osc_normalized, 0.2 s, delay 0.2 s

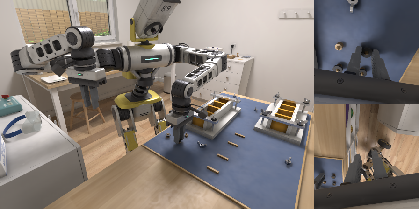R 330 -350 201, 0 0 -100, -78 -62 0, 22. L 447 -61 31, 0 0 -100, 28 -96 0, 21. Base. Camera 904 -432 452, -78 46 -42, 50 86 1

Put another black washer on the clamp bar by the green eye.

[0.000, 0.000, 0.000, 0.000, 0.000, 0.000, 0.61, -0.007, 0.004, 0.062, 0.000, 0.000, 0.000, 1.00, 0.000, 0.000, 0.000]
